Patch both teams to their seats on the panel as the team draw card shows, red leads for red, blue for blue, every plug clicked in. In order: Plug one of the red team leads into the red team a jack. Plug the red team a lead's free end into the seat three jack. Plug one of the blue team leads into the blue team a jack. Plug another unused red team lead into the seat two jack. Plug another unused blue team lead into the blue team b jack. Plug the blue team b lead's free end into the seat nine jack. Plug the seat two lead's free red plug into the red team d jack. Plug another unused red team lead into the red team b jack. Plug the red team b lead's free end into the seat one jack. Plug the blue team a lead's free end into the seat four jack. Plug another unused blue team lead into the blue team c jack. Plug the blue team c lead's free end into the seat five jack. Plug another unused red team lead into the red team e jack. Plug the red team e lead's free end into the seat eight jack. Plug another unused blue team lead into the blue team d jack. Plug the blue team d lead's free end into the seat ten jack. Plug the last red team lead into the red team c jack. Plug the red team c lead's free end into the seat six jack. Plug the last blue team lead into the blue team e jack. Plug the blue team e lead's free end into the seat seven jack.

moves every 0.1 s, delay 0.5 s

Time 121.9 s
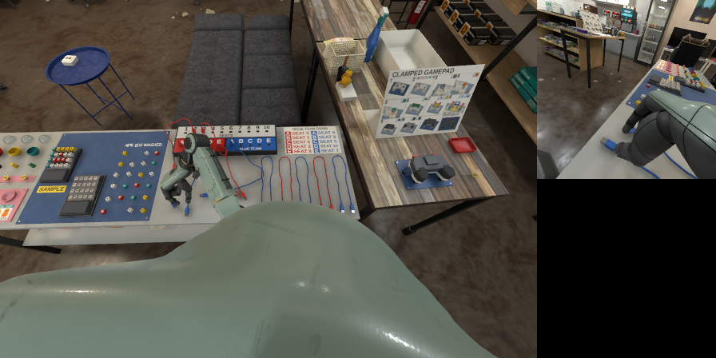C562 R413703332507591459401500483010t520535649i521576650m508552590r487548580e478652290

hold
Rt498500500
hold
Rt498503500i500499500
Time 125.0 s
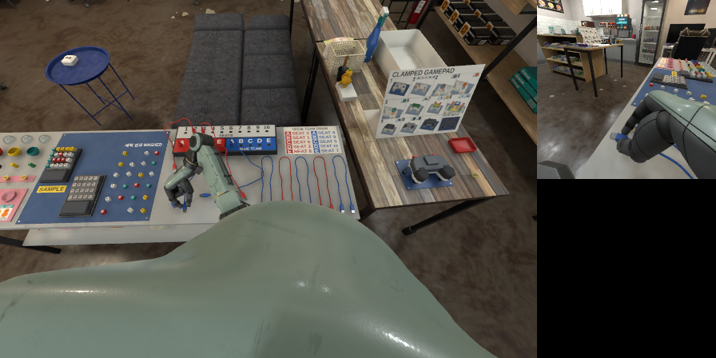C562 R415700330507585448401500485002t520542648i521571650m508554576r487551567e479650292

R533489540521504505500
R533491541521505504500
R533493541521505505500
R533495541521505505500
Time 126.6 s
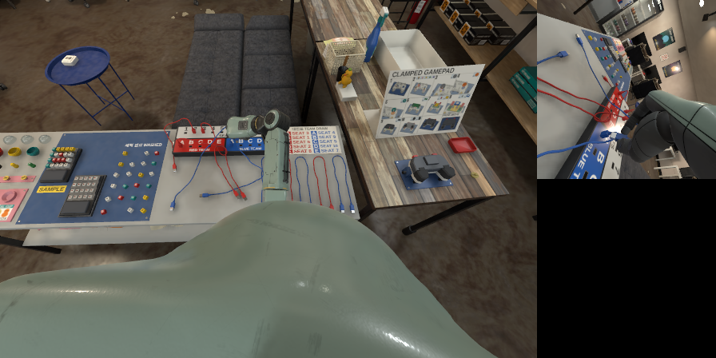C562 R467684400483586549402480500001t520542648i522570650m508554576r487551567e503653293

hold
Rm500499502
R500501500
R498506502500499499500
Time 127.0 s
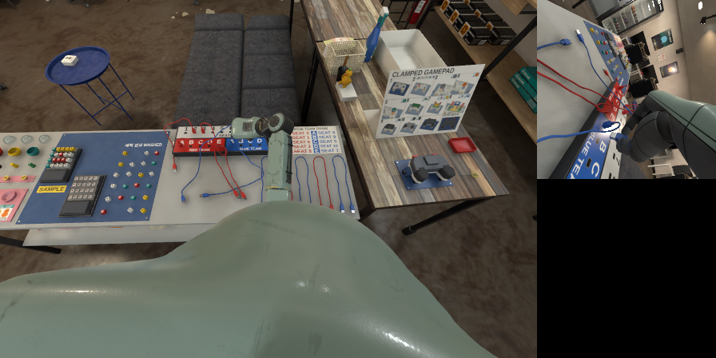C562 R469687403482584552402479500001t521542648i521571650m508554576r487551567e504653293

R496511504
R497514504500499499500
R498515502
R499514501
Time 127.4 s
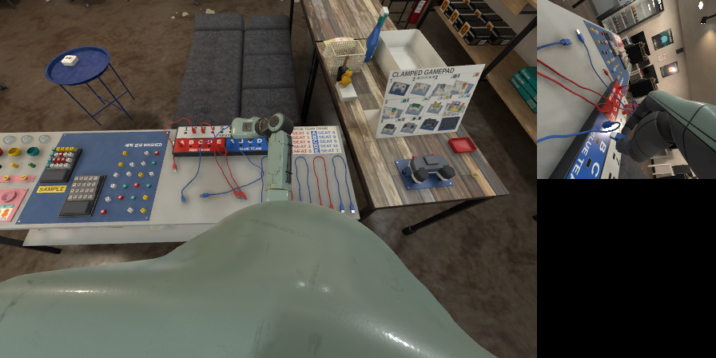C562 R469687403482584552402479500002t521541649i522571650m508554577r487551568e504653293

R500511501
R500508501t499507498r500500501
R500506500
R501503501
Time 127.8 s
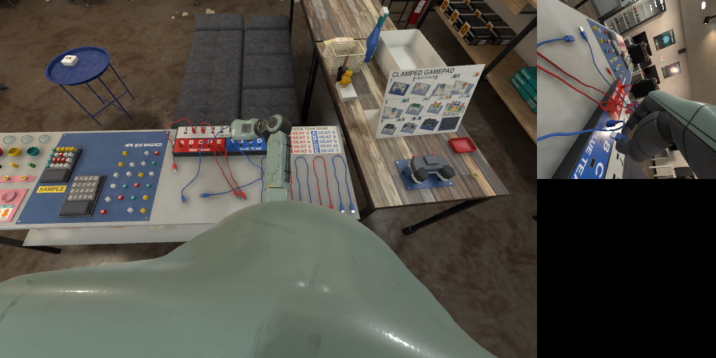C562 R468692404483584551402481499002t522541649i522571650m508553577r487551568e504652294

R503501503
R503501503501500499500
R502501503503499497500
R500501500507497494500
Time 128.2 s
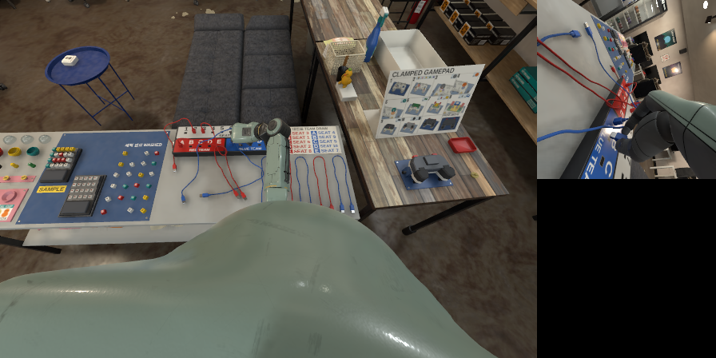C562 R468697405483584551402481498002t521541649i522571650m508553577r487551568e504652295

R498502497511496491500
R496503494514495491500
R497504493515494492500
R498505493513496494500t500506498
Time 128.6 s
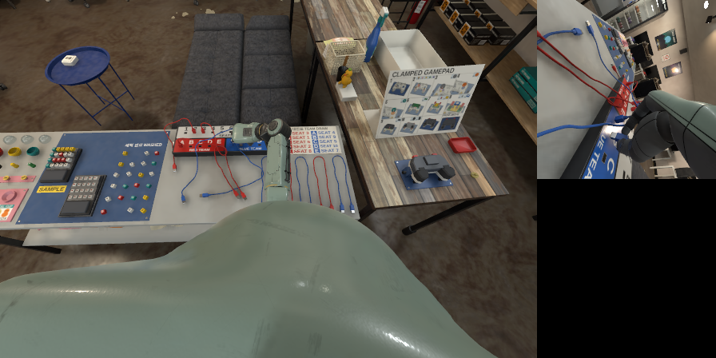C562 R469698406483584552402481498001t520542649i521571650m508553578r487551569e504652295

R497506493510500496500t500508498i501492498r500500499
R496506494507507498500t500509497i501491497m500501499
R496505495503513499500t501510497i502489497
R496504497497514499500t502511496i502488496r500500499
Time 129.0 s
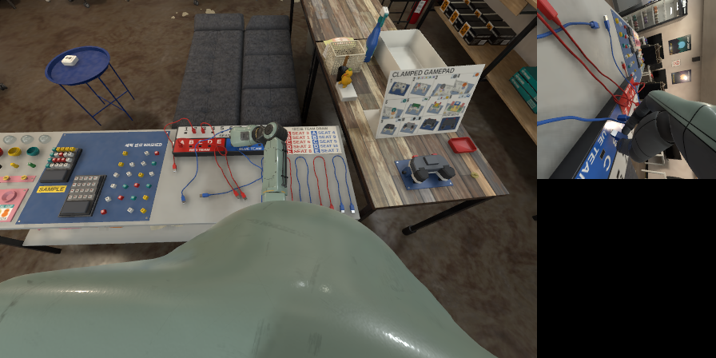C562 R468699405489576563401494490001t520542649i521571650m508553578r487551569e502654290

R497503500491513500500t502513496i502487496m500500499
R500502502491506501500i502486495
R503501502493498500500
R505502501496495500500
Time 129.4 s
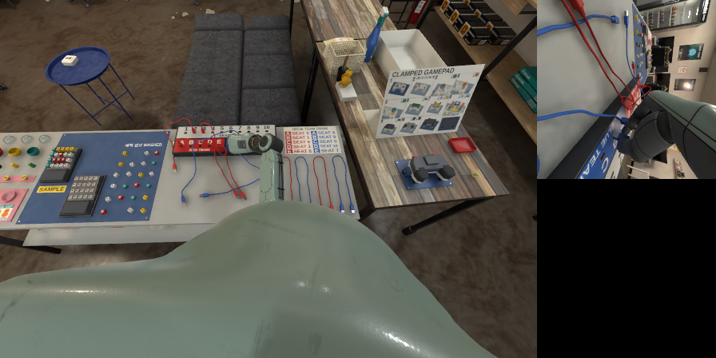C562 R467700403495566575400502491001t519543648i521572650m508553577r487551569e501658281

R506502500498495500500
R505502500499497500500
R503503500
hold
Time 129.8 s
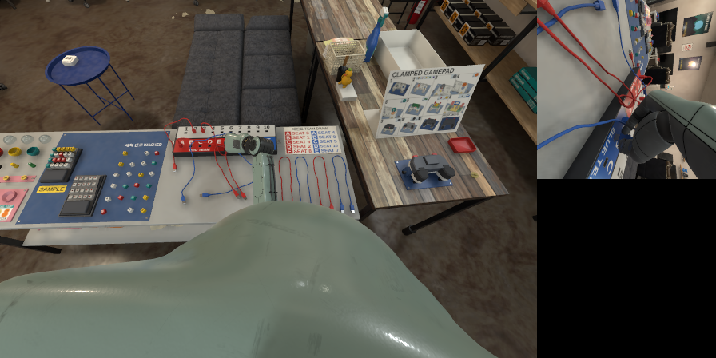C562 R467700403507572569400503507000t517543648i521571650m508554576r487551568e499659279

hold
R500501500499502500500
R499500500499504500500
R501500500500501500500
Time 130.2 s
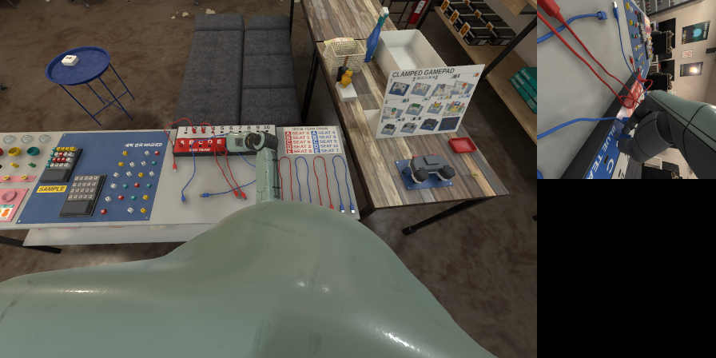C562 R468700403502574567400503500000t518544648i521572650m508554576r487551568e500658282

R503500500500497500500
hold
hold
R502501500
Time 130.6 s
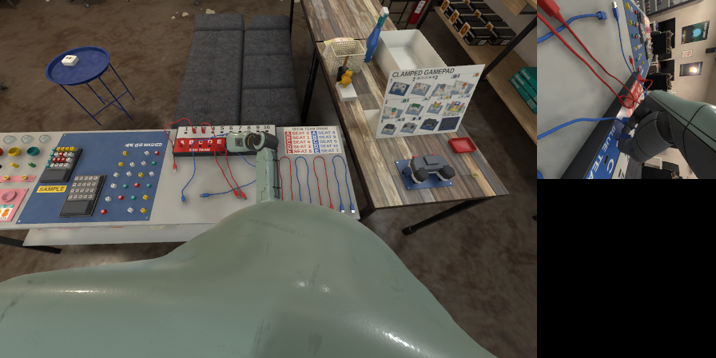C562 R468700403503574567400502502000t518544648i521572650m508554576r487551568e500658282

hold
Rt502516495i503481494
R500503500t504529488i506469487m500500501r500500501
R497505500t506540480i508459478
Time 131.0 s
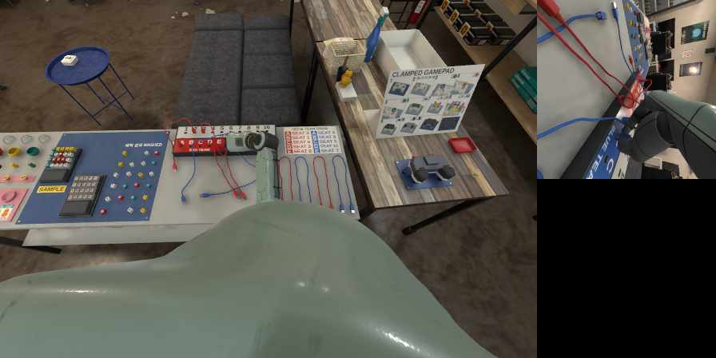C562 R468700402502574567400502501000t519544648i521572650m508554576r487551568e500658282

R498507500t507540479i509458477
R500508499499500501500t507540479r500500499
R501509499499500502500t508539480m500500499
R502511500499500502500
R503513500499500502500
R503516500499500502500
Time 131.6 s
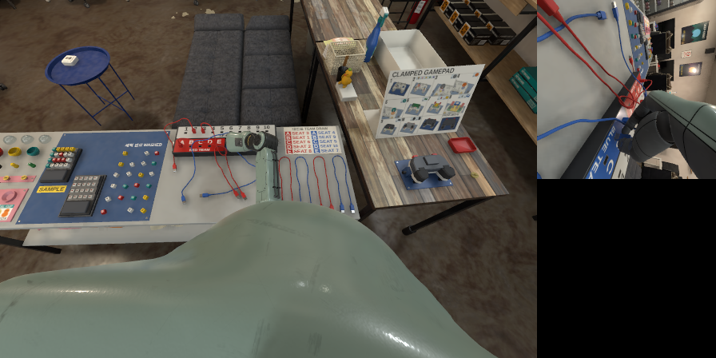C562 R467700403502574567400502501000t518545648i521571650m508554576r487551568e500658282

R503518500498500502500
R502518500498500502500
R502517501
hold
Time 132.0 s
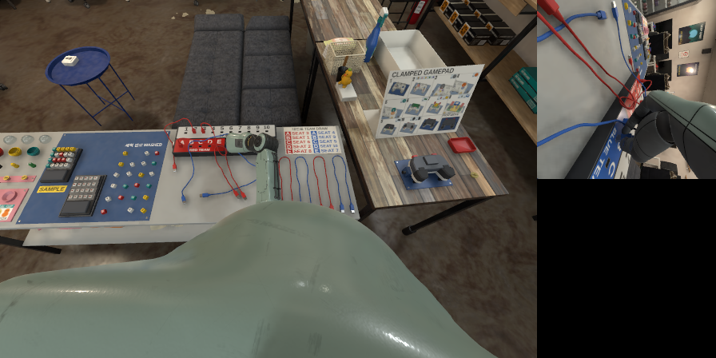C562 R467701403500574568400500501000t515547646i521572650m508554576r487551567e500658282

hold
R501512502t513531486i508459480m500500501r500500501
R500508501t511515495i504475490m500500502r500498505
R500505501499499498500t510495502i501495498m500500507r500499506
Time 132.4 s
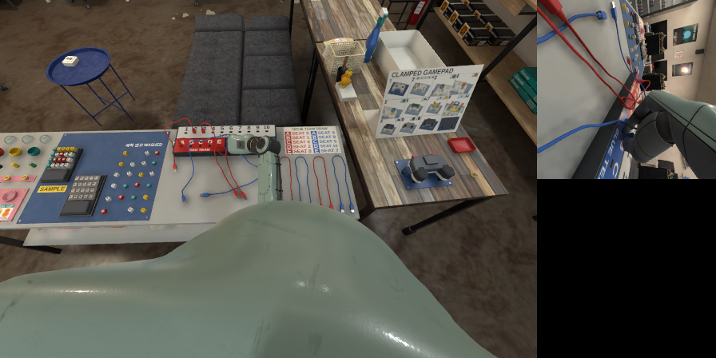C562 R467703403497573568400495501000t510550645i521573650m508554576r487551567e501658282

R500502501501499498500t510488504i500502500m500499508r500497509
R500502501505499498500t510487504r500498508
R501500501510499498500t506489502i500502500r500499506
R501494502512499498500t502495501i500502500m500500503
